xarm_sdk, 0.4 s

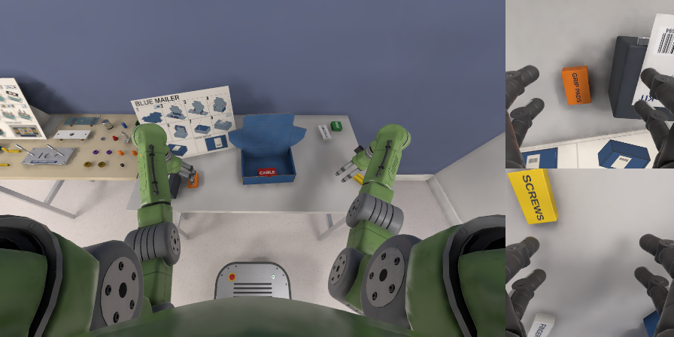R 534 -432 74, 10 9 -99, -56 83 2, 95, tips 18 -56 147, 18 55 147, -18 56 147, -18 -56 146. L 471 302 118, 0 0 -100, -1 100 0, 97, tips 19 56 147, 18 -57 147, -18 -56 147, -18 56 147. Base. Head 0 58. Camera 102 0 788, 53 0 -85, 0 -100 0
right.set_servo_cartesian([533.7, -431.7, 73.9, 178.8, 8.0, -146.2])
right.set_gripper_position(642)
right.move_thumb(18.4, -55.8, 147.1)
right.move_index(18.4, 55.5, 146.6)
right.move_middle(-18.4, 55.5, 146.7)
right.move_ring(-18.4, -55.6, 146.4)
left.set_servo_cartesian([470.6, 301.6, 117.7, -179.7, 0.1, -179.5])
left.set_gripper_position(653)
left.move_thumb(18.7, 56.3, 147.0)
left.move_index(18.4, -56.6, 147.0)
left.move_middle(-18.4, -56.5, 146.9)
left.move_ring(-18.4, 56.4, 146.6)
base.move(0.0, 0.0, 0.0)
head.move(0.0, 58.0)

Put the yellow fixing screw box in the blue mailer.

right.set_servo_cartesian([530.7, -507.7, 55.6, 179.9, 12.1, -140.1])
right.set_gripper_position(648)
right.move_thumb(18.4, -55.9, 147.1)
right.move_index(18.4, 55.8, 146.5)
right.move_middle(-18.4, 56.3, 146.6)
right.move_ring(-18.4, -56.0, 147.1)
left.set_servo_cartesian([470.7, 301.3, 117.7, -179.8, 0.1, -179.5])
left.set_gripper_position(655)
left.move_thumb(18.7, 56.5, 146.9)
left.move_index(18.4, -56.9, 147.0)
left.move_middle(-18.4, -56.8, 146.8)
left.move_ring(-18.4, 56.7, 146.6)
base.move(0.0, -0.1, 0.0)
head.move(-0.1, 57.9)
